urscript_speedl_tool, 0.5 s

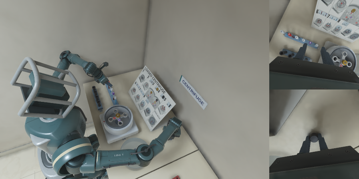R 275 1035 472, -1 100 0, 99 1 -13, 27. L -160 799 774, 42 87 26, 54 -1 -84, 48. Base. Camera 1050, 2 75 67, 100 -3 0

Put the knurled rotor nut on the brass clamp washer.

speedl(in_tool([0.001, 0.000, -0.126, 0.00, 0.00, 0.00]), a=5) # right
rq_move(255) # right
speedl(in_tool([0.000, 0.000, 0.000, 0.00, 0.00, 0.00]), a=5) # left
rq_move(143) # left
set_base([0.000, 0.000, 0.000])
